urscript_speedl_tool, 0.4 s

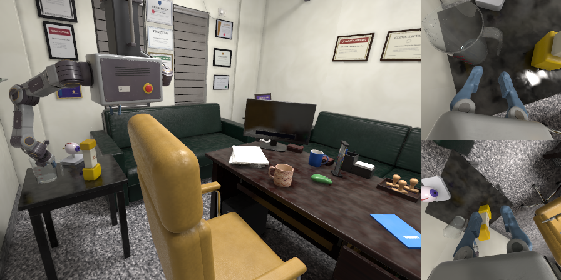R -632 298 1378, 0 100 1, 100 0 4, 34. L -870 526 1033, -25 75 62, 97 24 10, 29. Base. Camera 578, 1 32 95, 100 -4 0

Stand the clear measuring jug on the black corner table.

speedl(in_tool([0.000, 0.000, 0.000, 0.00, 0.00, 0.00]), a=5) # right
rq_move(136) # right
speedl(in_tool([0.001, -0.002, -0.010, 0.00, 0.00, 0.00]), a=5) # left
rq_move(152) # left
set_base([0.000, 0.000, 0.000])
